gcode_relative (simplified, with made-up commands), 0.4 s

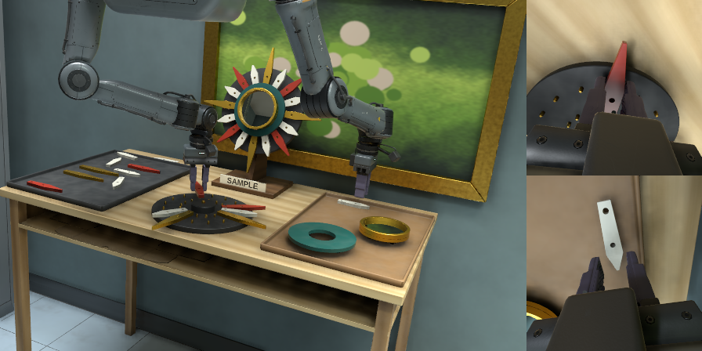R 467 -390 856, 0 0 -100, 100 0 0, 31. L 227 41 845, 0 0 -100, 62 -79 0, 23. Base. Camera -1137 -743 1358, 88 38 -28, 41 -91 9

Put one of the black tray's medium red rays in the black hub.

T1 G91 G1 X0.1 Y0.7 Z-29.7
T2 G91 G1 X0.0 Y0.8 Z-10.7 A0.0 B0.0 C0.0 S13.5
